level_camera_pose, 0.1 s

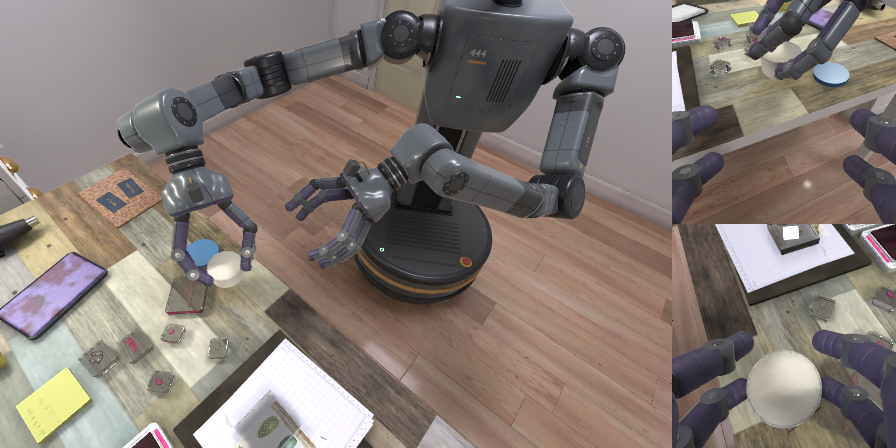R -178 525 335, 30 75 -59, -89 0 -45, 47, tips 22 -33 176, 22 33 176, -22 38 177, -22 -38 177. L -32 525 418, -79 50 -35, -40 0 92, 108, tips 22 63 176, 22 -64 176, -22 -63 176, -22 63 176. Camera 609, 3 77 64, 100 -4 0
R456631334530575441411500455047t500500500i500500500m500500500r500500500 L492631355421550465460500592108t500500500i500500500m500500500r500500500

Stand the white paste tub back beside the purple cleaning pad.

R446631337522575437405500468047m500480495r500520495 Li500499500
